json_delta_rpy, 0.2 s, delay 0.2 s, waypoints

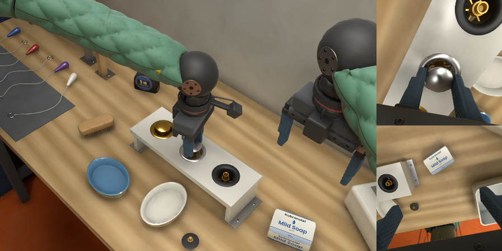R 723 -151 285, 0 0 -100, 0 -100 0, 110. L 720 115 103, 0 0 -100, -96 -29 0, 36. Camera 268 -284 802, 51 47 -72, 69 -73 1

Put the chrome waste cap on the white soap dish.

{"right": {"position": {"x": -0.3, "y": 0.8, "z": 0.3}, "rotation": {"roll": 0.0, "pitch": -0.1, "yaw": 0.0}}, "left": {"position": {"x": -0.1, "y": 0.4, "z": 7.1}, "rotation": {"roll": 0.0, "pitch": 0.0, "yaw": -0.1}, "grip": 0.28}}
